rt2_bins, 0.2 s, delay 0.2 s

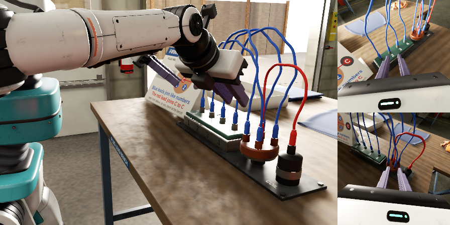R 529 -288 219, 68 41 -61, 51 -86 0, 28. L 513 92 193, 69 -38 -62, -48 -88 0, 28. Base. Camera 190 -866 380, 28 92 -28, 96 -30 0

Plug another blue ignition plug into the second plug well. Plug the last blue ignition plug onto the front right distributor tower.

1 128 128 128 128 128 128 199 128 128 128 128 128 128 199 128 128 128
